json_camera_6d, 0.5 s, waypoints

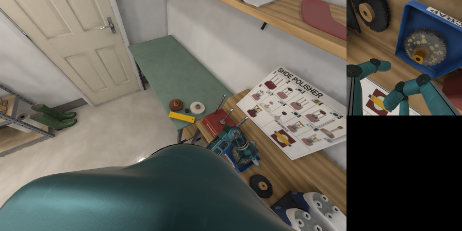R 442 220 664, 63 39 68, -27 -71 65, 48, tips 0 -37 145, -18 -11 99, -34 20 152. Camera 800, 0 -51 -86
{"arm": {"position": [0.442, 0.220, 0.664], "rotation": [-0.732, 0.591, 0.339, -0.268, -0.707, 0.655], "gripper": 0.048, "thumb": [0.000, -0.037, 0.145], "index": [-0.018, -0.011, 0.099], "middle": [-0.034, 0.020, 0.152]}}

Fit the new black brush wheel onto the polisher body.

{"arm": {"position": [0.481, 0.299, 0.592], "rotation": [-0.750, 0.553, 0.364, -0.205, -0.717, 0.667], "gripper": 0.048, "thumb": [0.000, -0.038, 0.146], "index": [-0.018, -0.011, 0.099], "middle": [-0.035, 0.020, 0.152]}}
